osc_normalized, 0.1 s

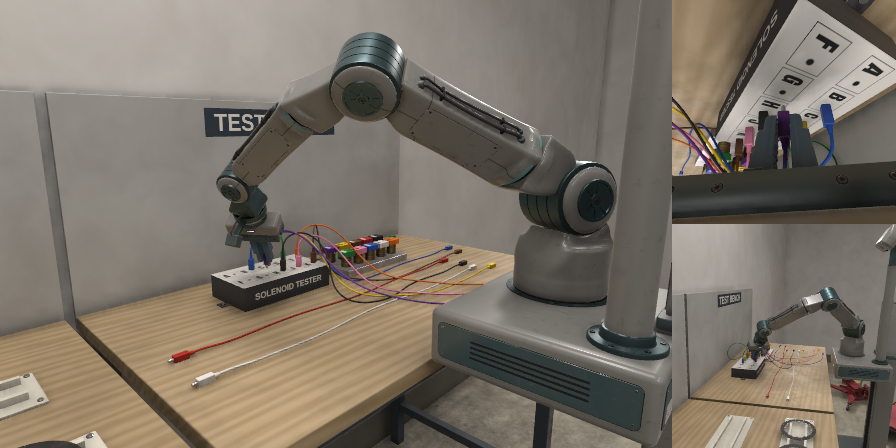R 626 200 104, 32 -46 -83, 82 57 1, 11. Base. Camera -201 786 377, 70 -69 -20, -70 -71 -1

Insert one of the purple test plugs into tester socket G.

[0.000, 0.006, -0.026, 0.000, 0.000, 0.000, 1.00, 0.000, 0.000, 0.000]
